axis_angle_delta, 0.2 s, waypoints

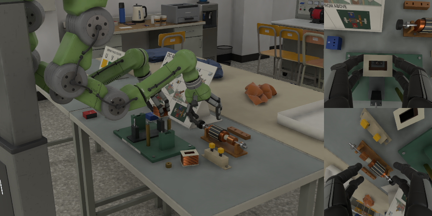R 522 -277 949, 40 -7 -91, -51 81 -29, 72, tips 18 -44 147, 18 43 147, -18 43 147, -18 -44 147. L 503 -35 925, 40 -8 -91, -19 -98 0, 52, tips 18 34 146, 18 -35 146, -18 -35 146, -18 34 146. Base. Camera -551 -1173 1488, 64 69 -34, 72 -69 -2

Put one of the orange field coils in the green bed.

right position: 0.0 0.1 0.1; rotation: -0.42 0.76 -0.50 0.2; gripper: 7.3; thumb: 0.0 0.0 0.0; index: 0.0 0.0 0.0; middle: 0.0 0.0 0.0; ring: 0.0 0.0 0.0
left position: 0.0 0.2 -1.5; rotation: -0.80 -0.38 0.46 0.3; gripper: 3.8; thumb: 0.0 -2.6 -0.8; index: 0.0 3.6 -1.3; middle: 0.0 3.7 -1.3; ring: 0.0 -3.5 -1.3
base: 0.0 0.0 0.0
